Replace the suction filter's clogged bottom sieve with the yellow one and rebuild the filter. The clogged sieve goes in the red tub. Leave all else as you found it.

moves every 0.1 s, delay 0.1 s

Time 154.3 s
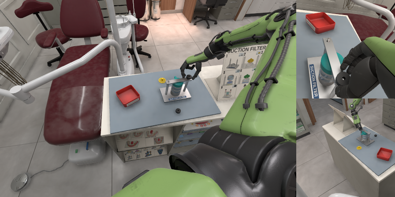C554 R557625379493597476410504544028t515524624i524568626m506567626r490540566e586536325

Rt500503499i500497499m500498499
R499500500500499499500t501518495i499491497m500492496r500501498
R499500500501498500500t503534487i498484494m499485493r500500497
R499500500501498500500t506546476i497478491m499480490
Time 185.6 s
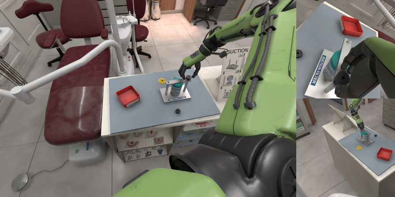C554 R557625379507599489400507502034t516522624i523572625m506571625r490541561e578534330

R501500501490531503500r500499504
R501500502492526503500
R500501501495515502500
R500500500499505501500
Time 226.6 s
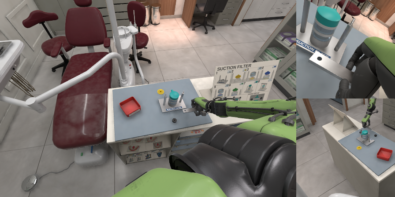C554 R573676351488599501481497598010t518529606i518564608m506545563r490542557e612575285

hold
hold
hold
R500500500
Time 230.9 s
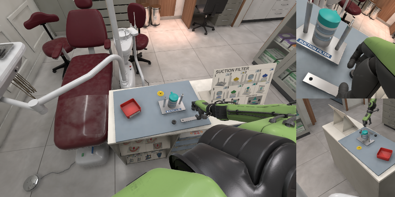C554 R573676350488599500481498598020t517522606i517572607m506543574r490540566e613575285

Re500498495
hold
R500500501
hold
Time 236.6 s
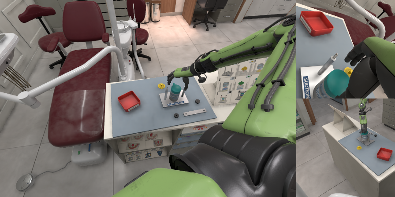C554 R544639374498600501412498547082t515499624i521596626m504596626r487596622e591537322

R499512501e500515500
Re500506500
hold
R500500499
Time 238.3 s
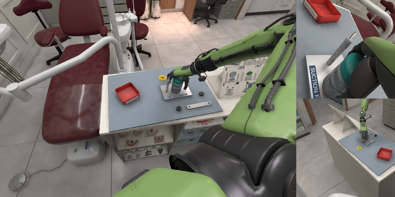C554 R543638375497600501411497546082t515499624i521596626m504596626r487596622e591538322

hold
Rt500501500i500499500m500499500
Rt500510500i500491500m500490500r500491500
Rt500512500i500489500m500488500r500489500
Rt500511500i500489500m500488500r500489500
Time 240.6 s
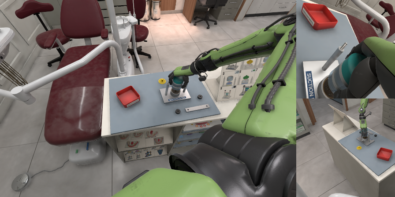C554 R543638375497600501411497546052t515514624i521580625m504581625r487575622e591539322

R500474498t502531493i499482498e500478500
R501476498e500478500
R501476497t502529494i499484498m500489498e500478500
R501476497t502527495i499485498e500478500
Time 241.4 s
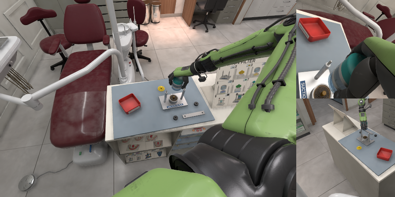C554 R543638374497600501411497546052t515514624i521580625m504581625r487575622e591538322

Rt502524496i499486498m500490498
Rt502528494i499484498m500489498
Rt502529494
R496499497
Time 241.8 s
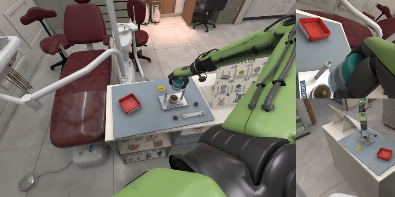C554 R543638374497600501411497546052t515514624i521580625m504581626r487575622e591538322

R487501491
R477502483
R470501476501501500500t502527495
R468500471
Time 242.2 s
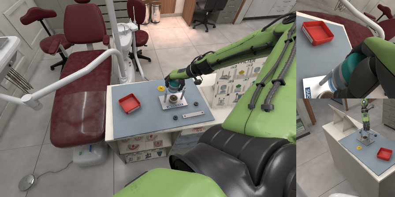C554 R536639369498600501412497547052t515514624i521581625m504581626r487575622e590537322

R469498467t502525495i499485498
R472496466501501500500
R474494466t501523496i499486498m501490498
R477493466
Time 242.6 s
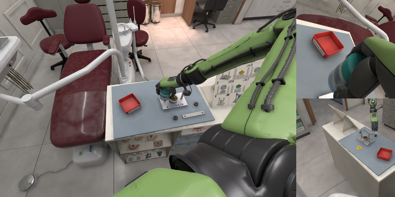C554 R522638353498600503412497548052t515514624i521581625m504581626r487575622e588534323

R481493469500500500500
R486493475m500490498
R493496487t501525495
R498499496
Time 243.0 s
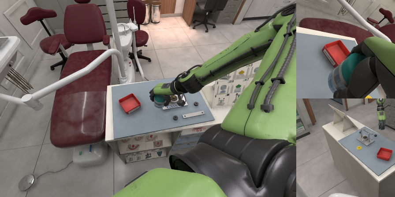C554 R516635343498600503412497548052t515514624i521581625m504581626r487575622e587533324

hold
hold
hold
R499504500e499504501
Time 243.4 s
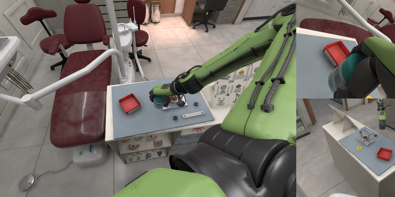C554 R516635343498600503412497548052t515514624i521581625m504581626r487575622e587533324

R499510500e499510501
R500516500e499516501
R500521500e500519500
R499526500e500522500
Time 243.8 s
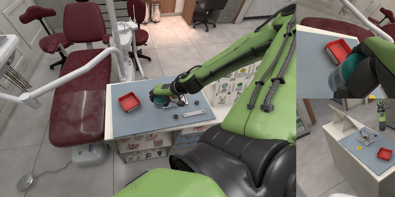C554 R516636343498600503412497548052t515514624i521581625m504581626r487575622e587533324

R498526500e500522500
R498524500501501500500e500522500
R497524501e500521500
R497524500e499521500
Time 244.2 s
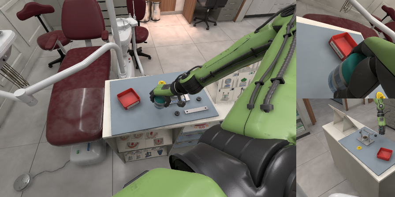C554 R517636343499600503413498549052t515514624i521581625m504581626r487575622e587532324

R497524500e499521500
R497523501e500521500
R497523501t502526495i499485498m501489498e500521500
R497524500e500521500
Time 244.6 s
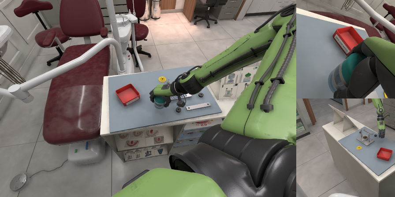C554 R517636343499600503413497549052t515514624i521581625m504581626r487575622e587533324

R497524500e500522500
R497524500e500522500
R497522501e500521500
R497517501e499518500
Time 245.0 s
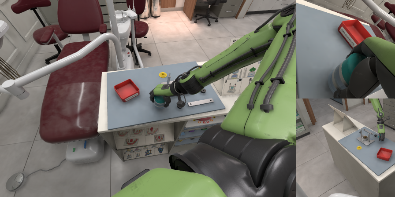C554 R517636343499600503413497549052t515514624i521581625m504581626r487575622e587533324

R498510500e499511500
hold
hold
hold
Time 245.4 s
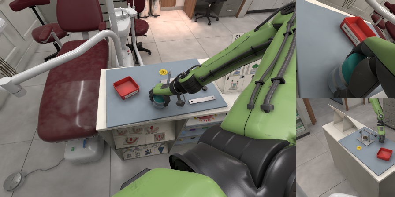C554 R516635343498600503413497549052t515514624i521581625m504581626r487575622e586533324

hold
Rt501515498i500491499m500494499
Rt500503500i500498500m500499500
Rt500499500i500501500m500501500r500501500
Rt500498500i500502500m500502500r500503500
Rt500497500i500503500m500503500r500505500
Rt500493500i500506500m500506500r500509500
Rt500487500i500513500m500512500r500517500
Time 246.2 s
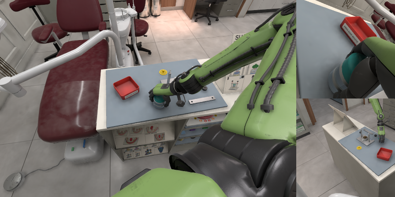C554 R516635343498600503413497549058t515511625i521584625m504584626r487579622e587533324

Rt500489500i500509500m500509500
Rt500494500r500509499
hold
hold
hold
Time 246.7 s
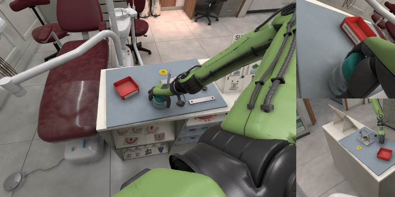C554 R516635343498600503413497549080t515499625i521594626m504594626r487594621e587533324

R500499500
R500495500e500495500
R500489500e500489500
R500483500e500483500
R500478500e500479500
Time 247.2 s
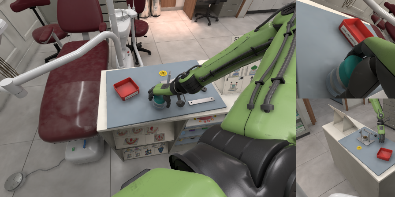C554 R516635343498600503413497549080t515499625i521594626m504594626r487594621e587534324

R500474500e500477500
R500473499e500477500
R501474499e500477500
R502474499e500478500
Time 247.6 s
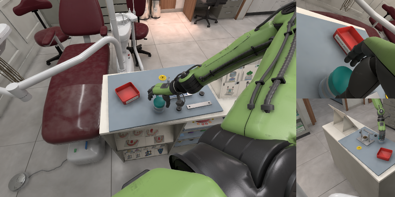C554 R515634343498600504413496549080t515499625i521594626m504594626r487594621e586532324

R503475500e500478500
R503475500e500478500
R503476499e500479500
R503476499e500479500
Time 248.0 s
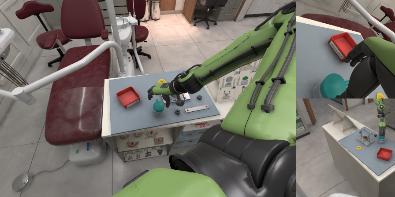C554 R515634343498600504413496549080t515499625i521594626m504594626r487594621e586532324

R503476499e500479500
R502475499e500478500
R502475499e500478500
R502477500e500479500
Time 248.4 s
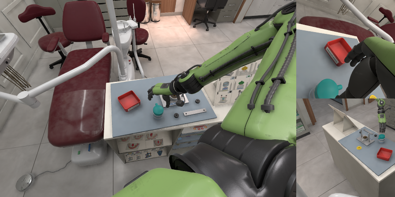C554 R515634343498600504413496549080t515499625i521594626m504594626r487594621e586532324

R503482500e501480500
R502488499e501487500
hold
hold
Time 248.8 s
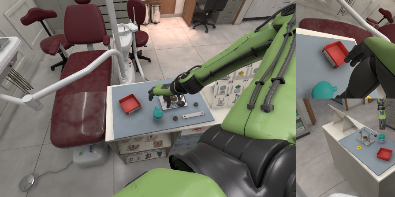C554 R516635343498600503413497549080t515499625i521594626m504594626r487594621e587533324

hold
hold
hold
R507504511499504500500t500503500i500496500m500497500r500495500
R514508524499509499500t500511500i500489500m500489500r500487500
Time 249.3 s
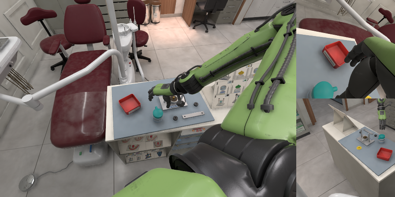C554 R516635343498600503413497549080t515499625i521594626m504594626r487594621e587533324

R520510531499512499500i500489500
R524511535498514500500t500510500i500489500m500488500r500488500
R527511535498515500500t500509500i500488500m500488500r500488500
R529509534499515499500t500510500i500488500m500487500r500488500
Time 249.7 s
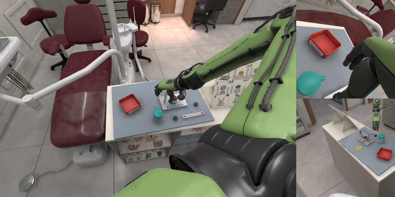C554 R526640357499600500424499565055t515511625i521581626m504581626r487579621e587535324

R530508533500515499500t500509500i500489500m500492500r500495500
R530507532500514500500t500510500i500494500m500494500r500495500
R527505528500513500500t501503499i500496499m500497499
R523503522501511500500t501514497i500490498m500493498
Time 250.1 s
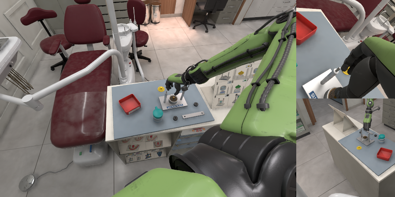C554 R538643370500600500438500579034t515521625i521569626m504571626r487571621e588537324

R513501512t500503499i500498499m500498499
R504500503500502499500t501514497i500493499m500496499
Rt500496501i500505501m500502501
Ri500505501
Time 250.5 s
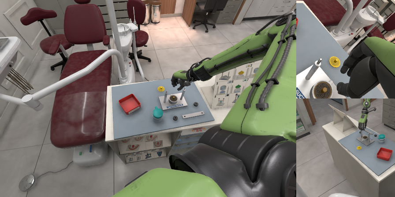C554 R544644376500600500447500585020t515530623i521563624m504566625r487568621e588538324

hold
hold
R500502500
R499508500e501509499
